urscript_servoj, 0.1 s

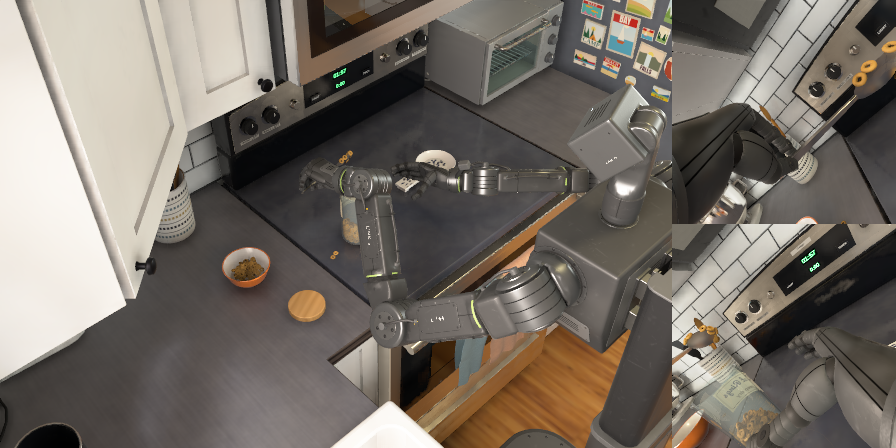R joints 43 36 -59 98 -3 -20 140, 615 -27 126, 32 93 -19, 95 -32 3, 81, tips 13 -18 99, 17 97 100, 3 99 100, -11 100 97, -25 102 74. L joints 45 19 -22 101 -3 -73 25, 677 212 226, 54 17 -82, -83 -5 -56, 0, tips 13 -32 104, 18 -43 106, 3 -43 104, -10 -41 102, -23 -40 92. Torso joints 785. Camera -360 982 1293, 57 -46 -68, -66 -75 -4
servoj([0.7516, 0.6325, -1.0359, 1.7158, -0.0518, -0.3569, 2.4369]) # right
rq_move(0) # right
set_thumb([0.013, -0.018, 0.099]) # right
set_index([0.017, 0.097, 0.100]) # right
set_middle([0.003, 0.099, 0.100]) # right
set_ring([-0.011, 0.100, 0.097]) # right
set_little([-0.025, 0.102, 0.074]) # right
servoj([0.7805, 0.3358, -0.3854, 1.7598, -0.0457, -1.2827, 0.4384]) # left
rq_move(255) # left
set_thumb([0.013, -0.032, 0.104]) # left
set_index([0.018, -0.043, 0.106]) # left
set_middle([0.003, -0.043, 0.104]) # left
set_ring([-0.010, -0.041, 0.102]) # left
set_little([-0.023, -0.040, 0.092]) # left
set_torso([0.785])

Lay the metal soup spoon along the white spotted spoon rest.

servoj([0.7620, 0.8474, -1.0275, 1.8919, 0.0499, -0.4406, 2.4445]) # right
rq_move(1) # right
set_thumb([0.013, -0.019, 0.099]) # right
set_index([0.018, 0.097, 0.100]) # right
set_ring([-0.011, 0.099, 0.098]) # right
set_little([-0.024, 0.099, 0.077]) # right
servoj([0.8182, 0.2116, -0.4790, 1.7269, -0.1543, -1.3208, 0.4906]) # left
set_thumb([0.014, -0.058, 0.091]) # left
set_index([0.015, -0.021, 0.094]) # left
set_middle([0.003, -0.041, 0.103]) # left
set_ring([-0.009, -0.035, 0.099]) # left
